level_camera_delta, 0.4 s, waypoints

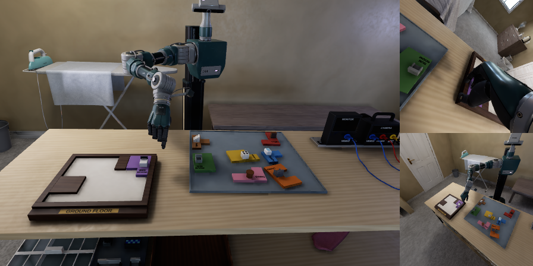R -115 433 763, -3 100 -2, 2 -2 -100, 16, tips 15 25 124, 15 70 126, 6 43 74, -10 40 66, -21 39 59. Base. Camera 531, 2 45 89, 100 -4 0

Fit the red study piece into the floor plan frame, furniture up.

R583500570500505500487t500510498i501488498m500500498r500500498l500500498
